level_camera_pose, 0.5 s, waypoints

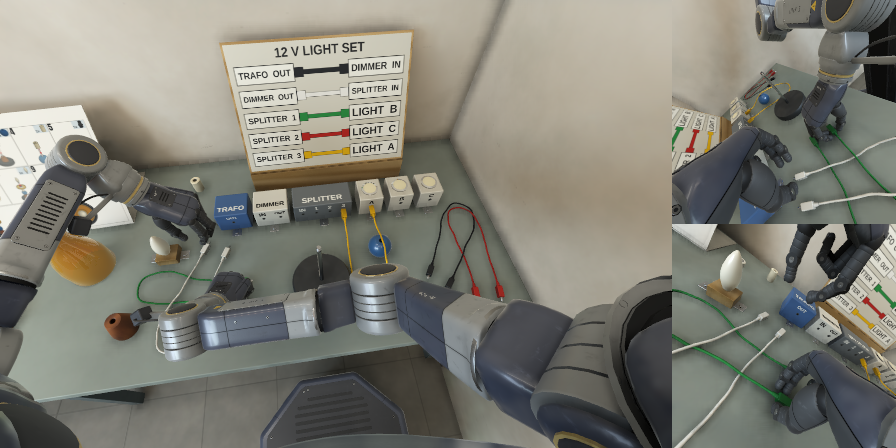R -235 674 230, 0 100 0, 5 0 100, 17, tips 15 31 124, 23 63 125, 6 63 125, -10 40 66, -21 39 59. L -308 560 335, 0 100 -1, -100 0 2, 28, tips 15 -25 124, 23 -68 126, 6 -68 125, -10 -40 66, -21 -39 60. Base. Camera 688, 0 84 55, 100 0 0
R441668307500600500505500600017t500500500i500500500m500500500r500500500l500500500 L423640334500600499400500502028t500500500i500500500m500500500r500500500l500500500 B500500500

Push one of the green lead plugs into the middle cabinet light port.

R441668307500600500505500600004t500506501i500493500m500492500 L423640334500600499400500502027i500501500r500500499
